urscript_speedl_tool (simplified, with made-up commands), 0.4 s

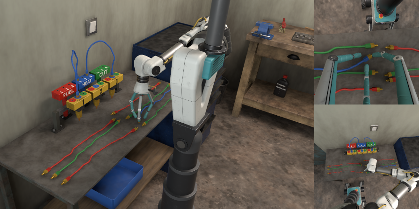R -16 911 1319, -1 99 -12, -90 -6 -43, 40, tips 0 -26 199, 24 14 199, -22 13 200. Base. Camera 929, 4 53 85, 100 -8 0

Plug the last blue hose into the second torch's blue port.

speedl(in_tool([-0.002, 0.000, 0.007, 0.00, 0.00, 0.00]), a=5)
rq_move(197)
set_thumb([0.000, 0.000, 0.000])
set_index([-0.003, -0.001, 0.000])
set_middle([0.000, 0.000, 0.000])
set_base([0.000, 0.000, 0.000])
